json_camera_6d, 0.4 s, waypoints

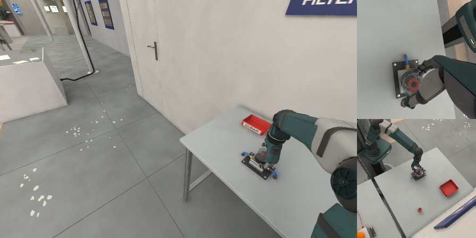R 407 171 662, 12 28 95, -16 95 -26, 78, tips 15 0 125, 21 93 125, 4 93 126. Base. Camera 626, 0 -80 -61
{"arm": {"position": [0.407, 0.171, 0.662], "rotation": [0.980, 0.121, -0.159, -0.159, 0.953, -0.259], "gripper": 0.078, "thumb": [0.015, 0.000, 0.125], "index": [0.021, 0.093, 0.125], "middle": [0.004, 0.093, 0.126]}, "base": [0.000, 0.000, 0.000]}

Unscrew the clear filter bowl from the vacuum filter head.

{"arm": {"position": [0.408, 0.171, 0.662], "rotation": [0.980, 0.121, -0.159, -0.159, 0.953, -0.259], "gripper": 0.072, "thumb": [0.015, 0.004, 0.125], "index": [0.021, 0.088, 0.125], "middle": [0.004, 0.088, 0.126]}, "base": [0.000, 0.000, 0.000]}
